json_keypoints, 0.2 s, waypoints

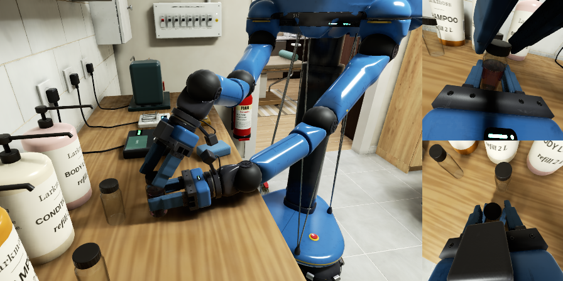R 858 -80 104, 62 -18 -77, -28 -96 0, 51. L 862 -83 46, 76 -64 -7, -64 -76 0, 42. Camera 1172 309 423, -72 -53 -44, -59 81 -1
{"right": {"points": [783.9, -58.6, 196.0, 867.8, -45.8, 103.9, 847.9, -114.3, 103.9]}, "left": {"points": [770.7, -5.6, 54.8, 842.2, -106.6, 46.4, 882.4, -58.8, 46.4]}}

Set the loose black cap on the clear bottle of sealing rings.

{"right": {"points": [784.3, -59.3, 196.5, 867.9, -45.9, 104.4, 848.7, -114.3, 104.4]}, "left": {"points": [770.7, -6.0, 54.5, 845.1, -103.5, 46.0, 879.3, -63.0, 46.0]}}
